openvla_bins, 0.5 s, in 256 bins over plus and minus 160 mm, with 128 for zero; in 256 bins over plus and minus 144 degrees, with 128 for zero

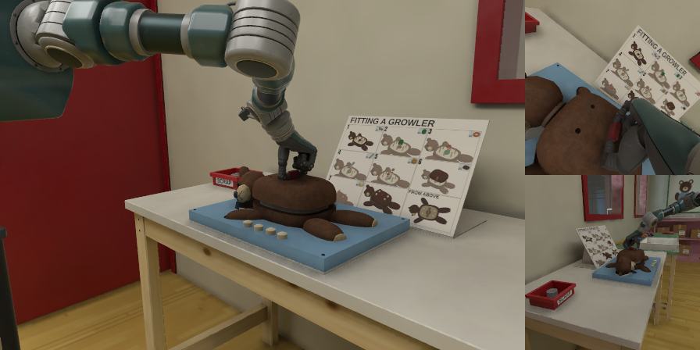R 81 13 1012, 2 97 23, 75 -17 64, 16, tips 17 25 107, 18 67 108, 6 45 63, -10 43 56, -22 42 51. Base. Camera 308, -2 -98 -20

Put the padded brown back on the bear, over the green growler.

128 138 130 128 128 128 48 128 123 129 127 134 130 128 128 128 128 128 128 128 128 128 128 128 128
